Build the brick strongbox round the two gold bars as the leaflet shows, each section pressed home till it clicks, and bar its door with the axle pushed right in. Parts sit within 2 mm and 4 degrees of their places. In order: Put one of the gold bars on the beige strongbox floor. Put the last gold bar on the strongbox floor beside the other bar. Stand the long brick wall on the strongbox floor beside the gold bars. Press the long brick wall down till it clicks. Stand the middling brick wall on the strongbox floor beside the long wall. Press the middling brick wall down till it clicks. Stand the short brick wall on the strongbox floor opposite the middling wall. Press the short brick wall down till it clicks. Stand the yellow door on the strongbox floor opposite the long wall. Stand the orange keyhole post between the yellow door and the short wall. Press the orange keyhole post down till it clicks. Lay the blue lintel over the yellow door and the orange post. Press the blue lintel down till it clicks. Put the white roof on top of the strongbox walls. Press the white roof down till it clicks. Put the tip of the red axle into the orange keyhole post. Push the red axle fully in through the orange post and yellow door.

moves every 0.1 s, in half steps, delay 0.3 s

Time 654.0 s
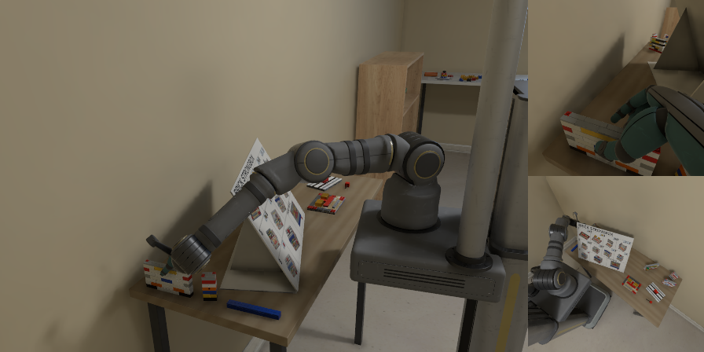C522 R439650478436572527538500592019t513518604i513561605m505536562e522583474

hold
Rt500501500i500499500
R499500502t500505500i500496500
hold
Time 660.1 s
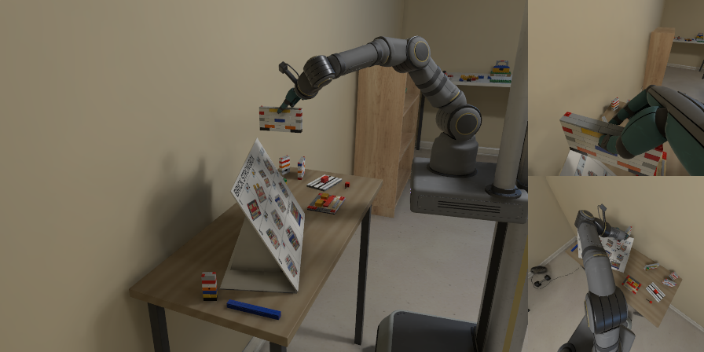C522 R512575568436572526538500592006t513525604i513549605m506538552e601539570

hold
hold
hold
hold
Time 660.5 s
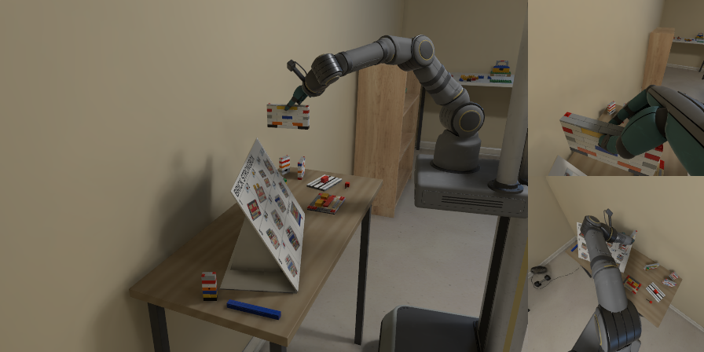C522 R516575574436572526538500592006t513525604i513549605m506538552e605539576

R498520521500492500500
R496546538500484500500
R497582563500468500500
R500606579500454500500
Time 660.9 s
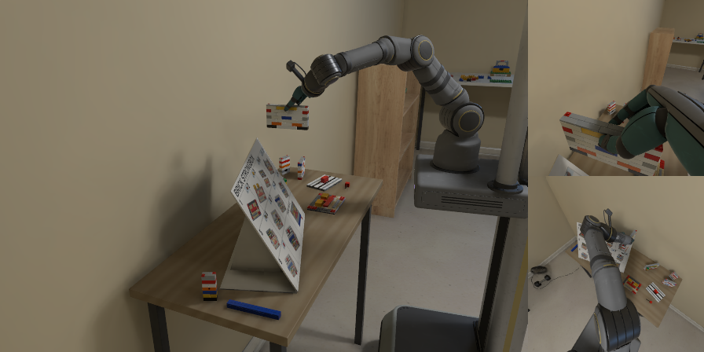C522 R516575574436572526538500592006t513525604i513549605m506538552e605539576

R510622583500438500500
R520626578498428499500
R529622565498422499500
R535616552498420499500
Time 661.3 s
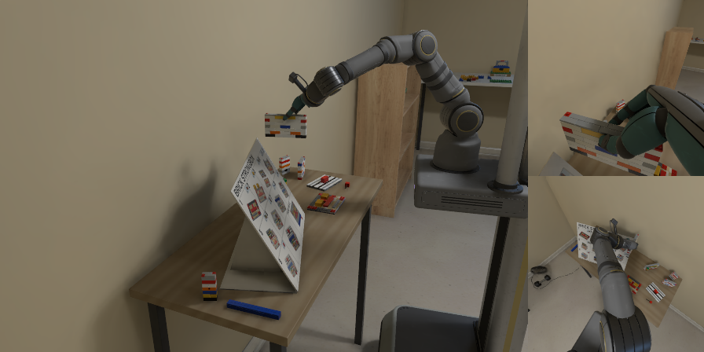C522 R515586582432572517524499597006t513525604i513549605m506538552e610535581

R539608542499422497500
R541602536498426496500e511502555
R546598532497428493500e504516592
R548592529497428493500e506534629
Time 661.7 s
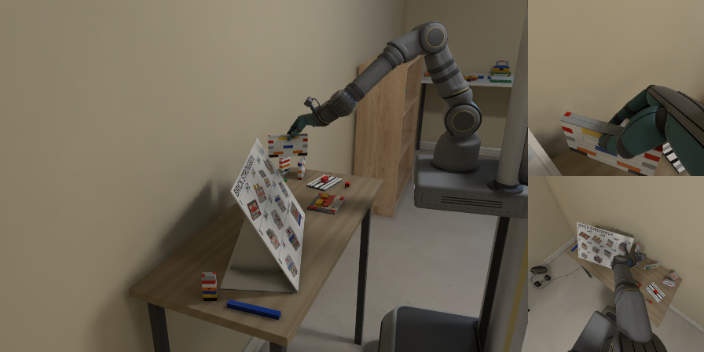C522 R517605592430571489483498599006t513525604i513549605m506538552e619530588

R552586530498424496500e520554659
R555580529497422501500
R556576527498426503500
R553576525497436505500
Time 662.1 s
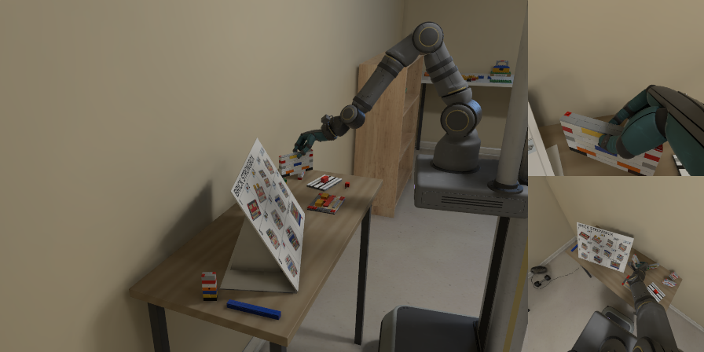C522 R526624598445573460441500581006t513525604i513549605m506538552e620534606

R541572522498450506500
R526564515499468504500
R513548509
R505528503
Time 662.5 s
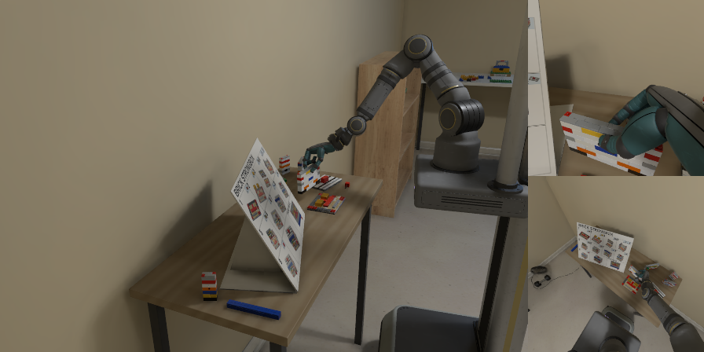C522 R535636600464573442416502555006t513525604i513549605m506538552e626546628

R502514501
hold
hold
hold
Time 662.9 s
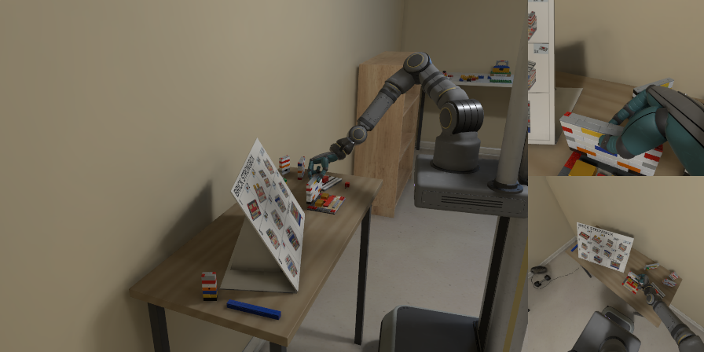C522 R539645602471572437410500543006t513525604i513549605m506538552e631559639

hold
hold
R498498499
hold
R498498499500498500500
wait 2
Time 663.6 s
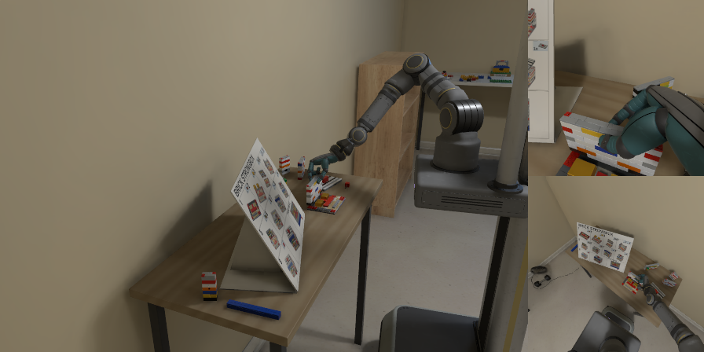C522 R539645602471572437410500543006t513525604i513549605m506538552e631560640

hold
R503502499501504503500
R506506499501508506500
R508508498
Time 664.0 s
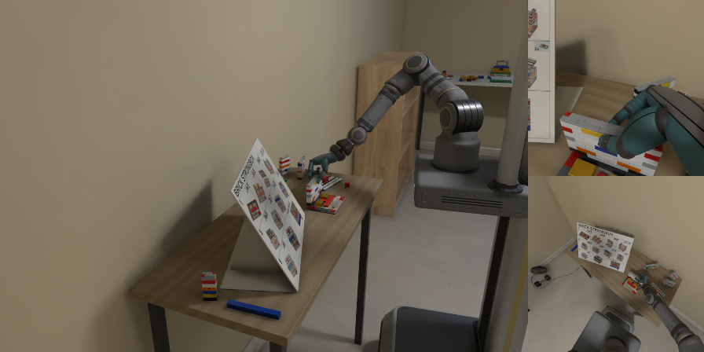C522 R539645602471572437409500542006t513525604i513549605m506538552e631560640

R507508497
R506506499
R503506502
R502504504500494500500
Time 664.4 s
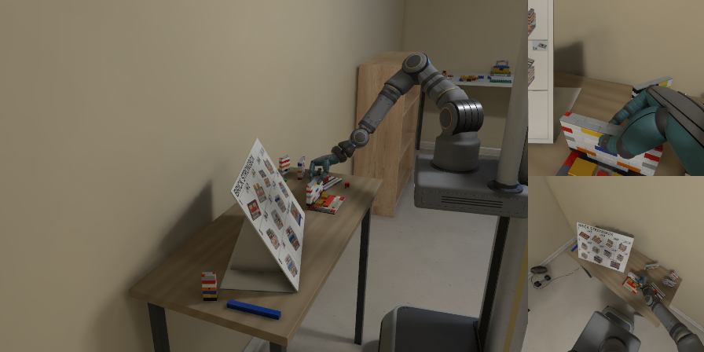C522 R539646602467572438411498545006t513525604i513549605m506538552e630559639

R501502503500492500500
R499500502500496500500
R500500500500504500500
R499500497500512500500t500510497
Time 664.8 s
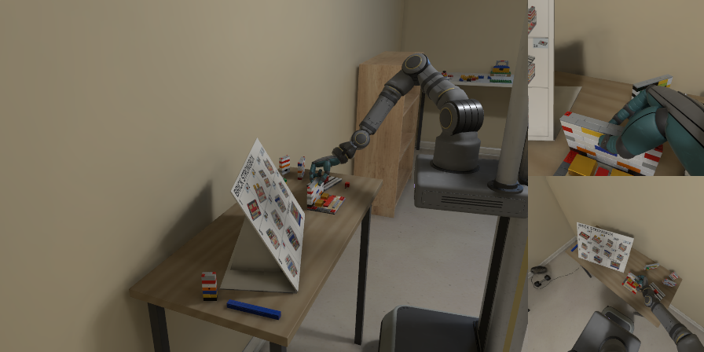C522 R540647602468572438410498544006t513525604i513549605m506538552e630560639

R501500496500514500500
R498500496501506498500
R498500496500496500500
R498500499500488500500
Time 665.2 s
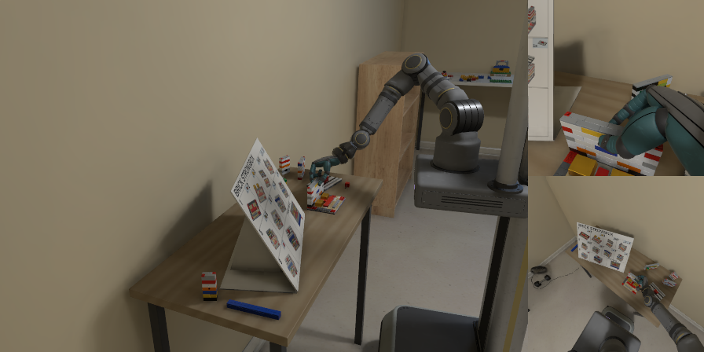C522 R540647602467572439411498546006t513526604i513549605m506538552e630560639

R499500502500486500500
R501500503500494500500
R501500506500504500500
R502500504500512500500
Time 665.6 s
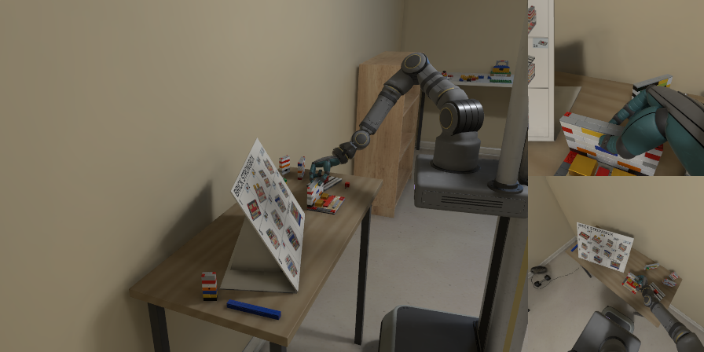C522 R540647601468572438410498544005t513526604i513549605m506538552e629559639

R502500504500514500500
R501500503500506500500
R499500502500496500500
R498500499500488500500
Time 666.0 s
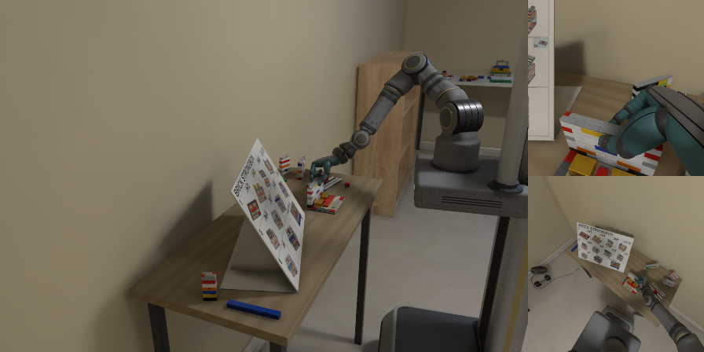C522 R540647601467572439411498546006t513526604i513549605m506538552e630559639

R497500498500486500500
R498500496500494500500
R498500496500504500500
R499500497500512500500
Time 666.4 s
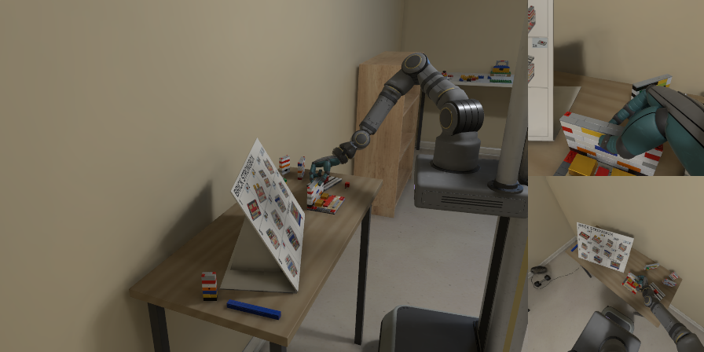C522 R540647601468572438410498544005t513526604i513549605m506538552e630559639

R501500498500512500500
R501500503500504500500
R499502504500494500500
Re506510506
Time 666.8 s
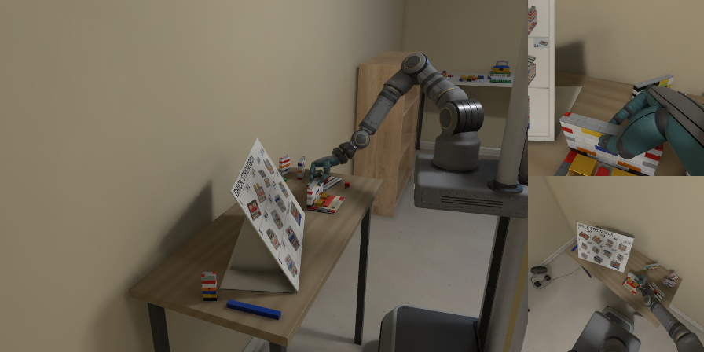C522 R540647601466572439412498547005t513526604i513549605m506538552e629558638

R499502504500498500500
hold
R500500500
hold
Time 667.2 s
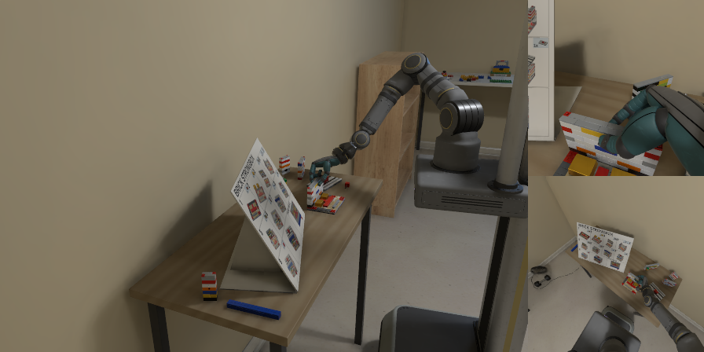C522 R540647601467572438411498545006t513526604i513549605m506538552e630559639

hold
hold
Rt500505499i501495499
Rt501500500i500499500
Rt500499500i500501500
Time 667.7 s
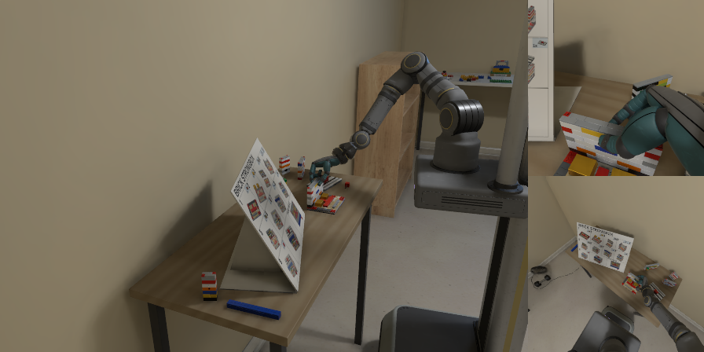C522 R540647601467572438411498545006t513525604i513550606m506538552e629558638

Rt500498500i500501500
Rt500498500i500502500
Rt500497500i500503500
Rt500494500i500508499m500499504
Rt499496500i499507500m500499503
Rm500499507
Rm500499506
R499492502i500501500m500500505
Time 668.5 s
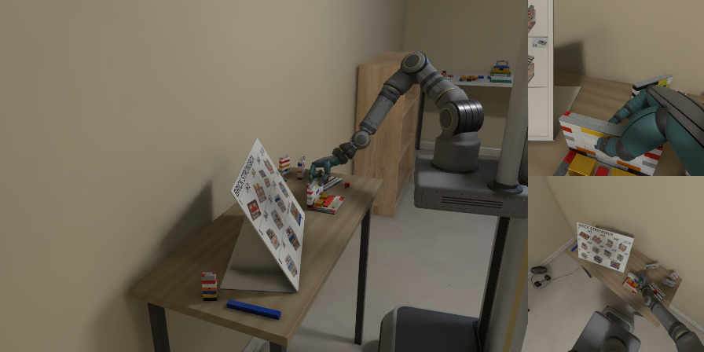C522 R540647601467572438411498545012t513521604i513554605m506538553e629558638

R499482502m499500503
R500472500m499500502
R500468500
R508472496
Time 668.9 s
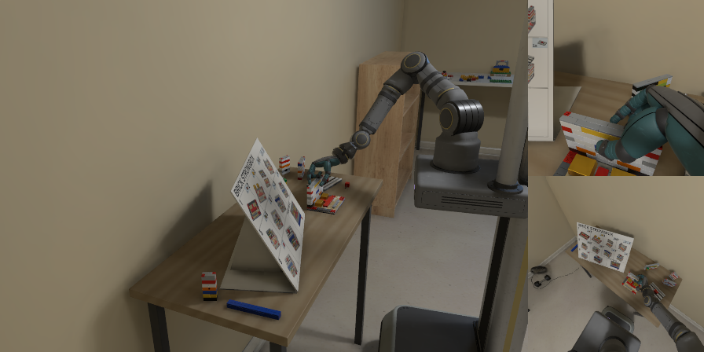C522 R540647601467572439411498545017t513519604i513559606m506536560e629558638

R517480492
R523492487
R527500484
R522508488
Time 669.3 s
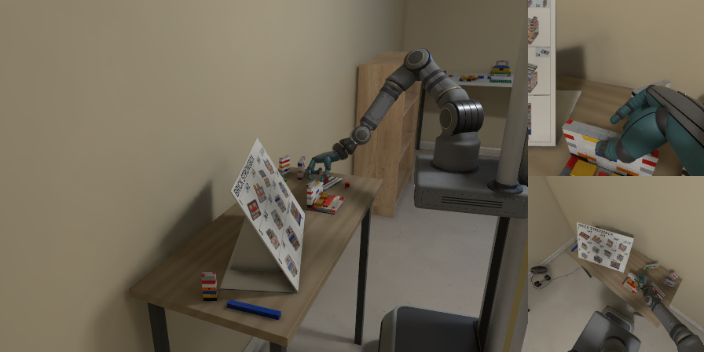C522 R540643601467572439411498545017t513518604i513560606m505536562e631555637

R514514493
R507518497
R504524498
R504528498
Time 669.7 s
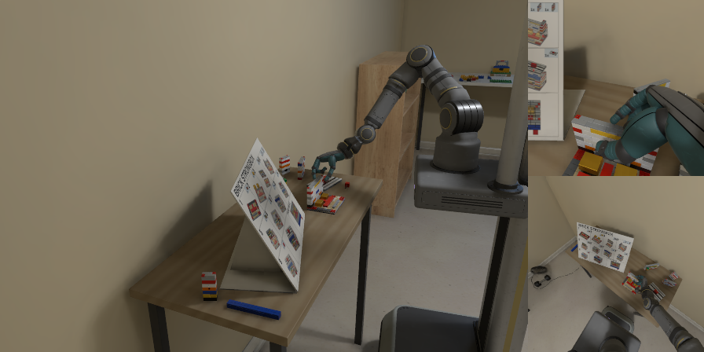C522 R544642599467572439411498545017t513518604i513560606m505536562e632552636

R504534498
R502534497
R498532496i497503501
R499530494i496504501
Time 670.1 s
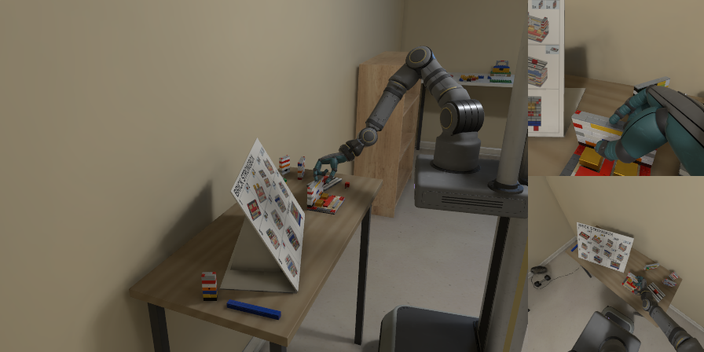C522 R545644599465571439411496546016t513518604i515557605m505536562e632554637

R503530492
R506530492i494504501
R503530492i494504501
R499522494i493504501
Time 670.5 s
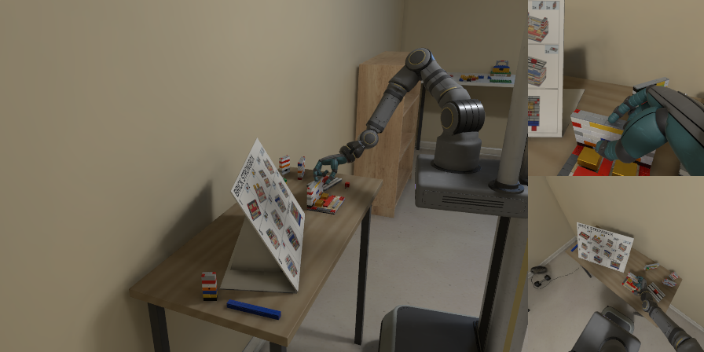C522 R545645599464571439411494546016t513518604i517557605m505536562e631555637

R496512495
R495500497i492503501
R497488498i493504501
R498486499i493504501
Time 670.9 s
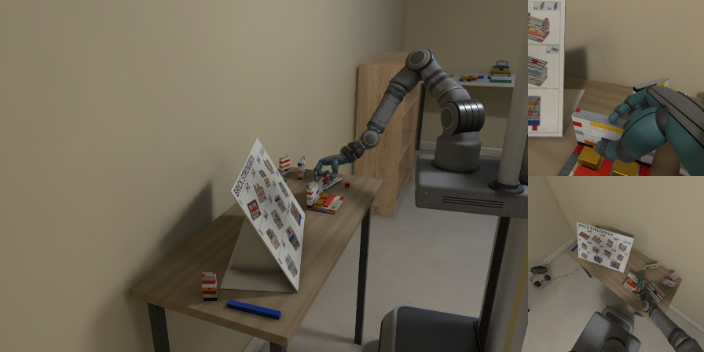C522 R545645599464571439411494546017t513518604i516559605m505536562e632555637

R497488501
Ri497500499
Ri500497499
Ri501497499
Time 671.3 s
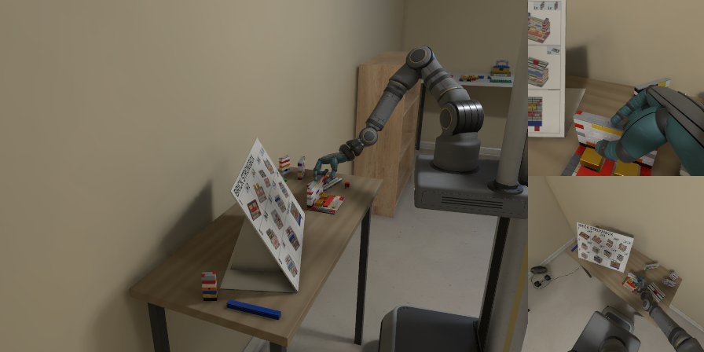C522 R545643599466571439411497545018t513518604i511562606m505536562e632553636

hold
R499496502501500498500t500499500i501501499
R487480508504498498500
R472460520509498497500i500501500
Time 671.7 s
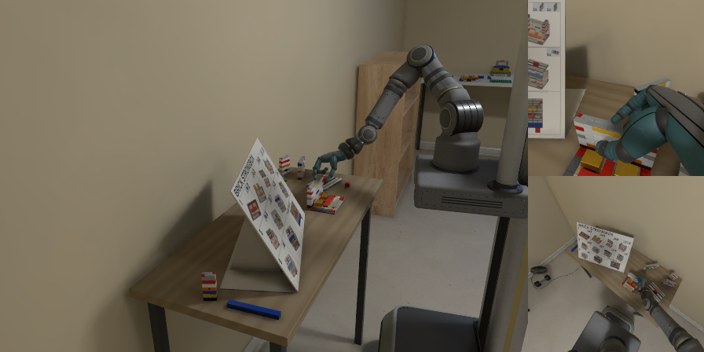C522 R545642599467572439411498545017t512518604i512561606m505536562e633552635

R446442541520498492500t500499500
R425432559531496489500
R418432580544496484500
R425438599555494479500
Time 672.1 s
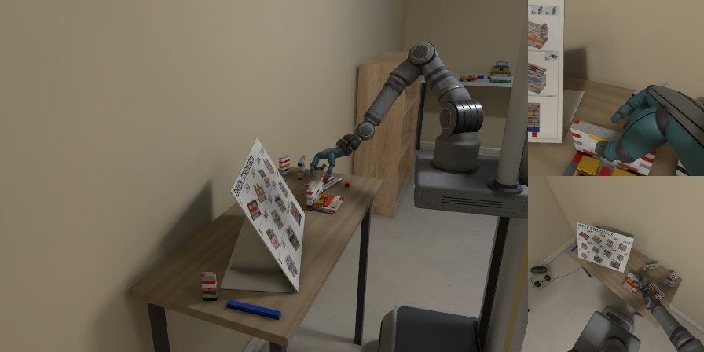C522 R542638601468574441410498545019t512518604i513562605m505536562e633550634

R444452614563494477500
R466468621567494475500
R489486622571492472500
R503498619573492474500
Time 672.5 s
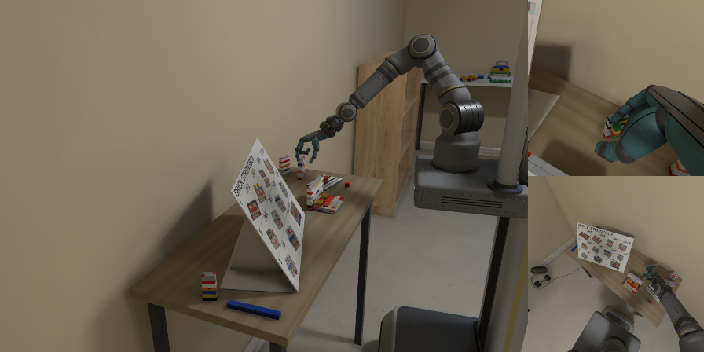C522 R530629615478589460409496541019t512517604i513562605m505536562e629543626

R511508615574492472500
R513512607574492472500
R512516591574492472500e431502416
R508518575573492474500e425514410
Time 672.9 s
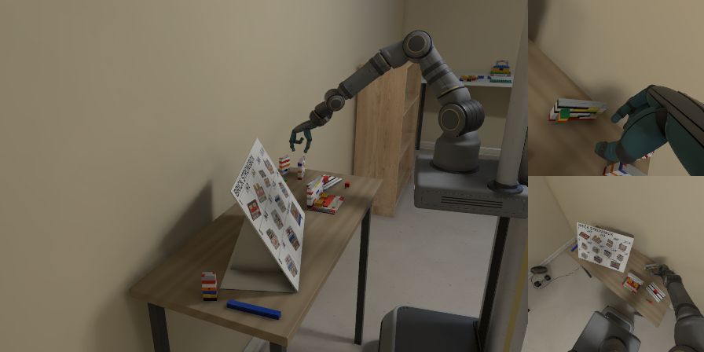C522 R528628635493600497406495535019t512517604i513562605m505536562e622539617

R500522550573492474500e423524409
R493528529570492474500e427536418
R492544516559494479500
R494562513544494484500
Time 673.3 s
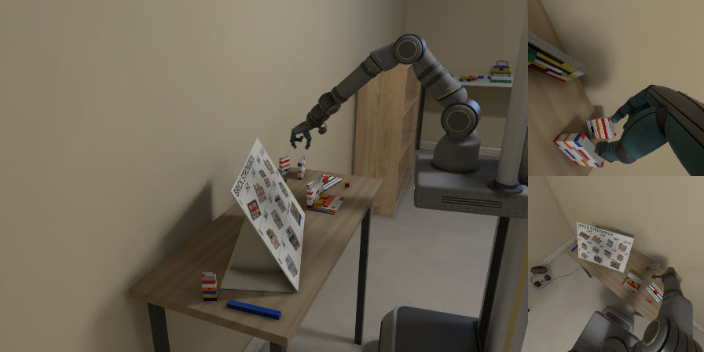C522 R531631652509591540404497528019t512517604i513562605m505536562e608540601

R498568513528496490500
R501558513
R503538509
hold
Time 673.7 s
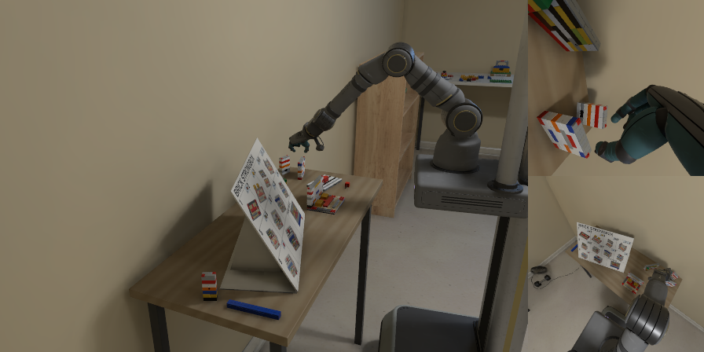C522 R530637655516576563403500525019t512517604i513562605m505536562e600545594

hold
hold
hold
hold
